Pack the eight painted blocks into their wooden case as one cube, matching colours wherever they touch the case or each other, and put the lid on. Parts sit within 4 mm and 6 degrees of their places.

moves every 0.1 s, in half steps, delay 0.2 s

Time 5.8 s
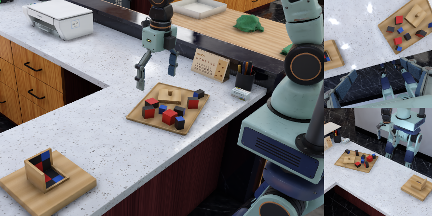C531 R508632512499600500565501576138e568505484

hold
B503503500
B510510500
B517518500
B521522500
B520521500
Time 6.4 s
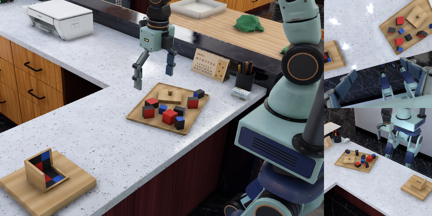C531 R504632512499600500565501576138e566505484

B514515500
hold
hold
hold
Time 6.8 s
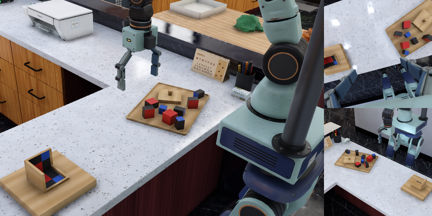C531 R493632510500600500565501576138e554505483

hold
hold
hold
R504510518500496500460
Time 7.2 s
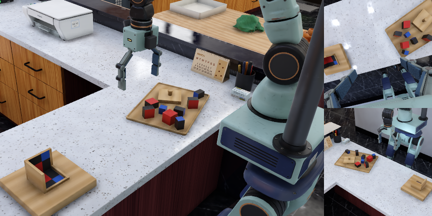C531 R494632510499600500565501576138e554505483

R508520539500490500460
R511526551500480500460
R511526553500470500460
R511524551500466500460
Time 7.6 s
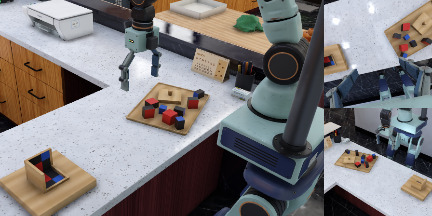C531 R495635516499600500561501579127e553506485

R511524551500466500460
R510524547500466500460
R510524547500466500466
R510526547502466500500
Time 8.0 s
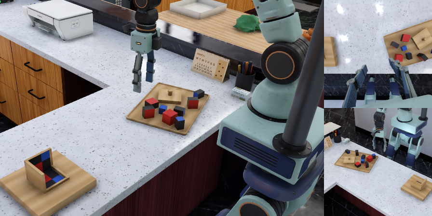C531 R497641527500600499539501592070e551509493

R512528547502466500500
R510530545500468500500
R510532545500466500500
R508534541500466500500
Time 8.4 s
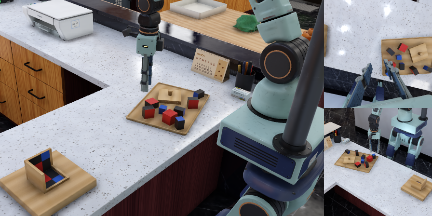C531 R499646538500600500514500599043e550513501

R508536539500466500500
R507540539502466500500
R509542537502466500500
R509544537500466500500
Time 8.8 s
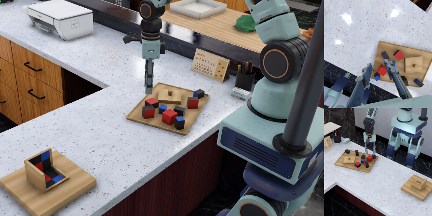C531 R501654547500600499487501599043e549519511

R509548535500470500500
R505544531500480502500
R504536522502488502500
R503520510502496500500
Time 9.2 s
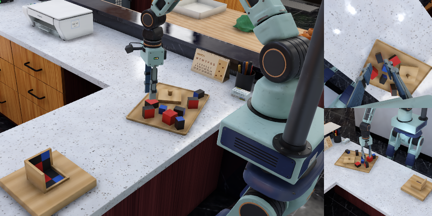C531 R503664554500600499464501593043e548527520

hold
hold
hold
R496520496
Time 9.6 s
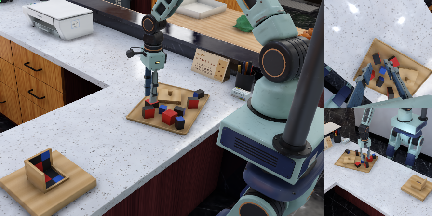C531 R503668556500600500461500592043e548531523

R493540491500502500500
R493552493
R496550498
R500538498
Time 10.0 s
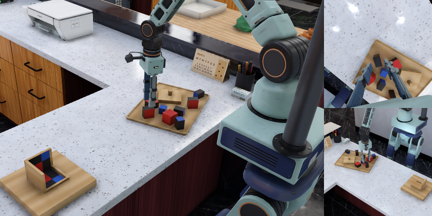C531 R502674555500600500462500593043e546533524

R500524498
R500510500
hold
hold
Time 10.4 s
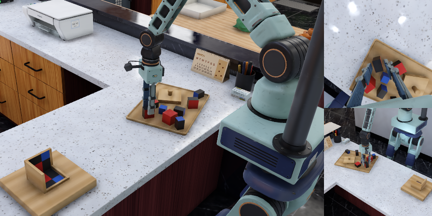C531 R502681555500600500462500593043e542539526

hold
R500500500500500500474
hold
hold
hold
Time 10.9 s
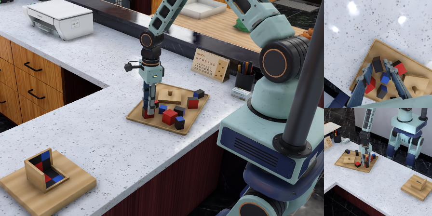C531 R502681555500600500462500593036e542539526

hold
hold
R500486500
R500464500
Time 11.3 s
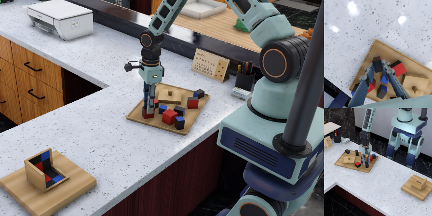C531 R502681555500600500462500593027e542539526

R497438494
R491416485
R477422466500498500500
R459448438500496500500
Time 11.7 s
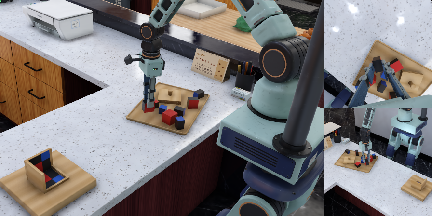C531 R501672554500600500462500593027e545534524

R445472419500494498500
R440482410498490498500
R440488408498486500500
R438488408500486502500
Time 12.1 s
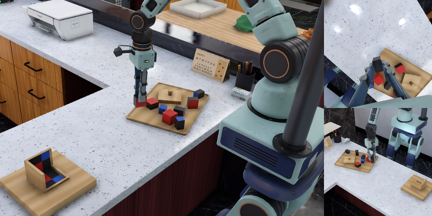C531 R492661540500600501459500591027e544525514

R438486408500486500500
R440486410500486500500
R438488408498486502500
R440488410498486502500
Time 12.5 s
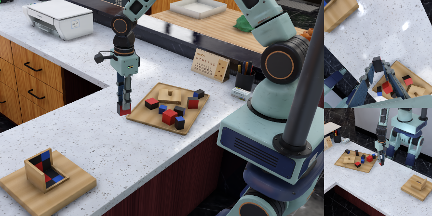C531 R479658520500600500449500586027e537524504

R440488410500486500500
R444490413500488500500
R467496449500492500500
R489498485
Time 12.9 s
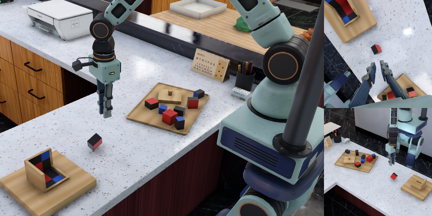C531 R466655500500600500440500580017e530525495

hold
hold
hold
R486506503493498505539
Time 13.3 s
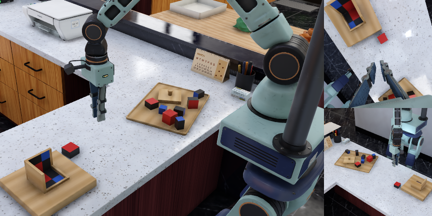C531 R463655496500600500439500579017e528526492

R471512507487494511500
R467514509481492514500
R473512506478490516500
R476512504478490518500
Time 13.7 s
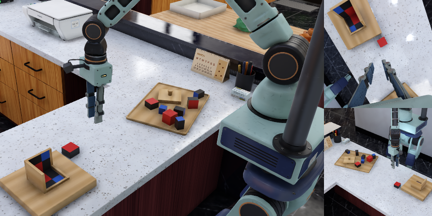C531 R459656497495600494436502577037e528527496

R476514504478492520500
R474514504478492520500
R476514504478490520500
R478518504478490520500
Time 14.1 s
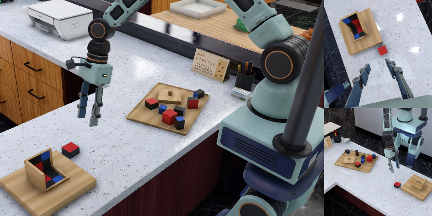C531 R454659497483596477431505572056e531533510

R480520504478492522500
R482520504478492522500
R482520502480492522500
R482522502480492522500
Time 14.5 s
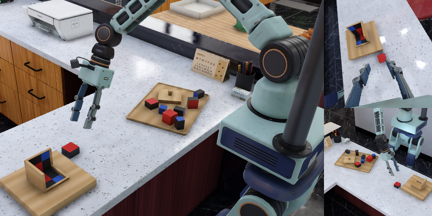C531 R449663498471587461425505566056e536544525

R484524503480494522500
R486526505484496519500
R488526503489496515500
R492518499
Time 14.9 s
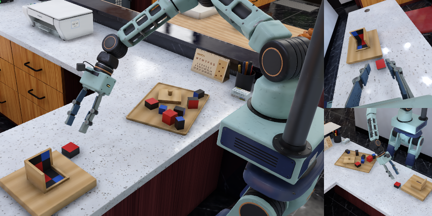C531 R445668499461575447421502561056e543562539

R498508500498500502500
hold
hold
R498516496
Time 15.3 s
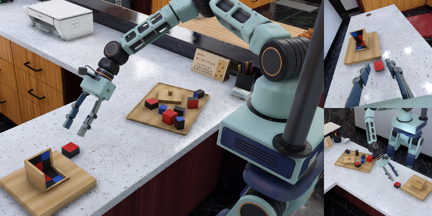C531 R443671499458571443420500560056e545571542

R497534492
R495548488
R493550489
R495546489
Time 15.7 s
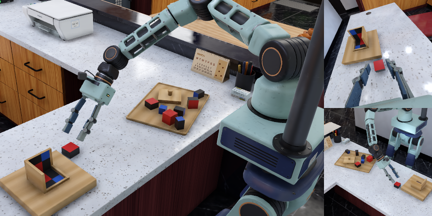C531 R443676498458571443420500560056e544574542

R495538491
R499528494
R499520494
R498510498
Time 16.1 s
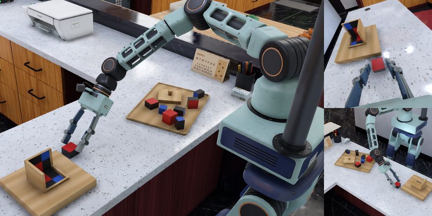C531 R442685496458571443420500560056e541581541

hold
R500500500
hold
R500500500500498500475
hold
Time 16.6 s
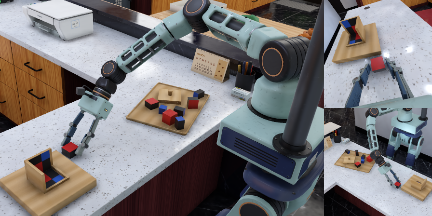C531 R442687496458571443420500560056e540583541

hold
hold
hold
hold
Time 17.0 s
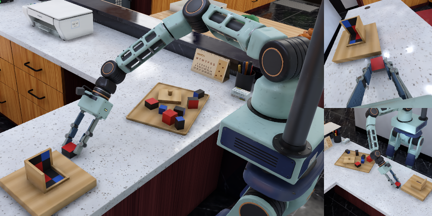C531 R441687496458571443419500559041e540584541

R500496500
R500474500
R500448500
R502434500511500493500
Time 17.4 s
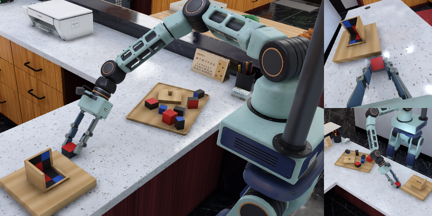C531 R442686496458571443419500559041e540583541

R504438500519500486500
R506460503524500482500
R510484505524500480500
R513496507524500482500
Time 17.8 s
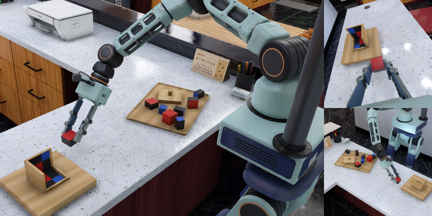C531 R442673495463579450420500560041e539567538

R517496510524500482500
R523496512524500482500
R527496514524500482500
R529496517526500482500
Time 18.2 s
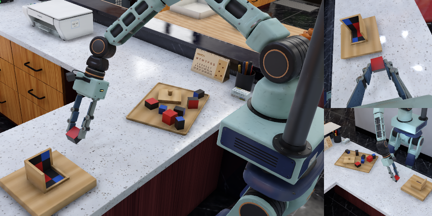C531 R445672497473589463420500560041e531553525

R531496517526500482500
R531496517524500480500
R532496519524500480500
R534498519524500482500
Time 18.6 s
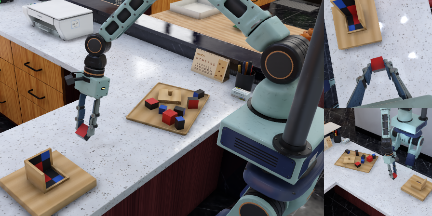C531 R452671501487598483420500560041e525543513

R536498519526500482500
R536498519526500482500
R535498517524500482500
R534500519524500482500
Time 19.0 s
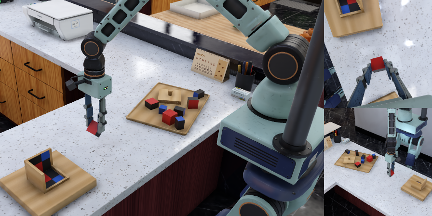C531 R460671505500600501420500560041e521539501

R534500519524500482500
R533500517524500480500
R531500515524500482500
R527500514524500482500
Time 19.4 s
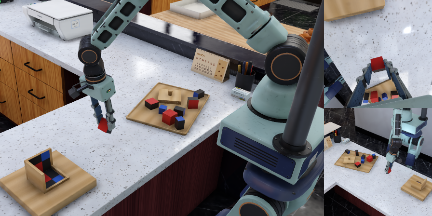C531 R468671509514597518420500560041e517538490

R527500514526498482500
R523500512526498482500
R521502510524500482500
R515502507524500482500
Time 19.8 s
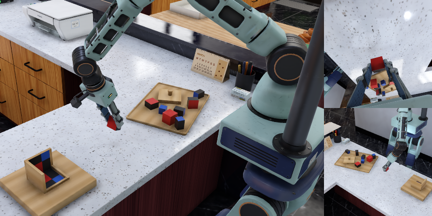C531 R474671512526590535420500559041e512541480

R512508505524500482500
R508528503524500482500
R504550500522500484500
R502554500515500489500
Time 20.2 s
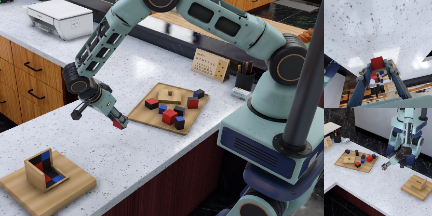C531 R477673514538578550420500560041e507549472

R500548498
R500534500
R500524500
R500512500
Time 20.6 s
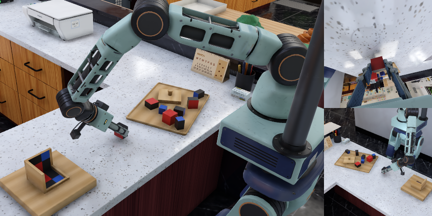C531 R478684514543570557420500560041e501565467

hold
R500500500
hold
R500500500500500500515
hold
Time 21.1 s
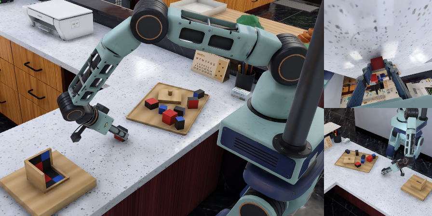C531 R478686514543571556420500560041e501567467

hold
hold
hold
hold
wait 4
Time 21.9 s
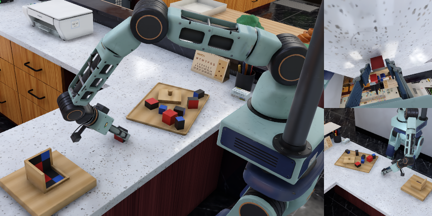C531 R478686514543571557420500560056e501567467

R500476500
R500452500
R500446500502504502500
R500458500504510504500
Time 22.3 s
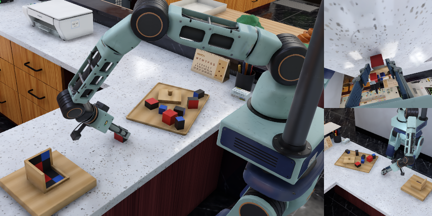C531 R477682514543571557420500560056e501566467

R500474500505516507500
R500486500505524509500
R502494500505526511500
R502496500507526513500
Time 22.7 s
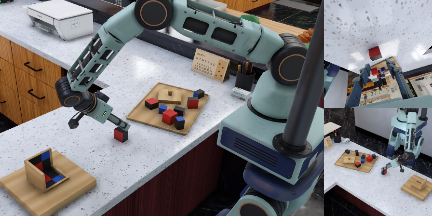C531 R477674514544571555426495567056e503559467

R500496498507524513500
R500496498505526512500
R500496500503526512500
R500494500503524512500
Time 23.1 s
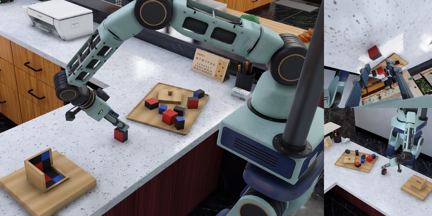C531 R478673514548573549441486580056e503559469

R500494500503524512500
R500496500503524514500
R502496500503524514500
R502496500503524514500
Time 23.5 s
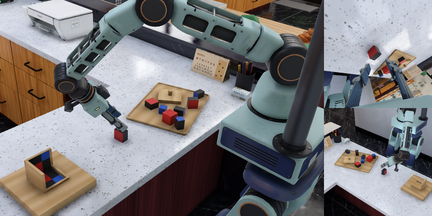C531 R478672514550577541459479589056e504558471

R500496500503524514500
R500496500501524514500
R502496500499524516500
R502496502499524516500
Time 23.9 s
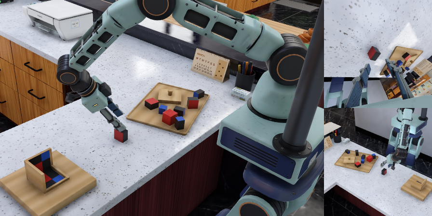C531 R478671513548581533479474594056e505554473

R502496502501522516500
R502498502501522516500
R502498502499522516500
R502498502496522518500
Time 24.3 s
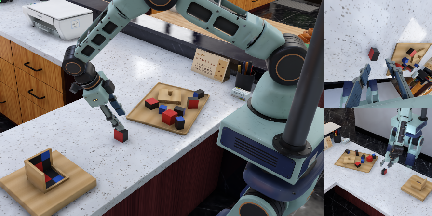C531 R478671514543587525499472596056e508549477

R502498502496522518500
R504500502496522518500
R502500502496522518500
R502500504496520518500
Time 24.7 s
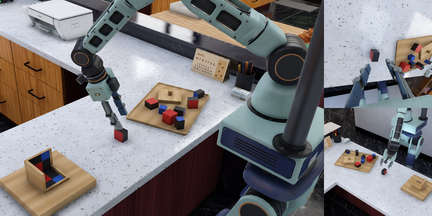C531 R478670514534592517519476595056e511544480

R502500502496520518500
R502502502496520520500
R502502504496520520500
R504500504494520520500
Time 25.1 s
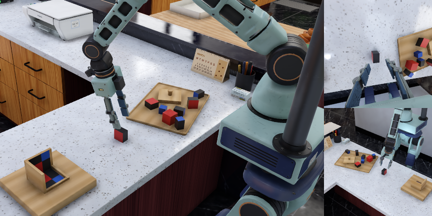C531 R479670515523597510537482591056e515538484

R502502502494520520500
R502502504494518520500
R504502504494516518500
R505502507494514518500
